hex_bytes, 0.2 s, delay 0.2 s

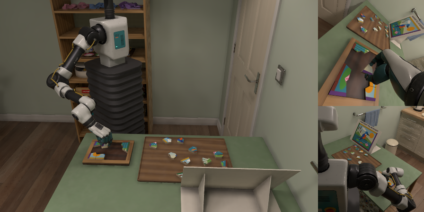R -300 826 1082, 2 100 -1, 98 -2 -21, 17, tips 15 23 125, 15 67 126, 7 44 66, -10 42 59, -21 40 54. Base. Camera 898, 0 48 88, 100 1 0

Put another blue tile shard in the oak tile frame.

7D771685B8128157D9F9C800800800800800800800800800800800800800800800800800800
